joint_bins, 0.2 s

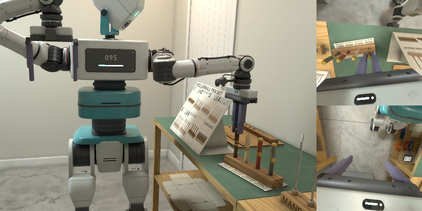R joints 126 49 -90 112 -57 105 -112, 350 -200 351, 0 0 -100, 0 100 0, 128. L joints 87 -15 84 108 -89 -96 14, 360 479 151, 0 0 -100, -96 -28 0, 16. Torso joints 388. Base. Camera 1437 -66 486, -96 20 -21, 20 98 3

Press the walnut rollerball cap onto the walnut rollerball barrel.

128 128 128 128 128 128 128 255 125 128 131 128 132 130 128 1 128 128 128 128
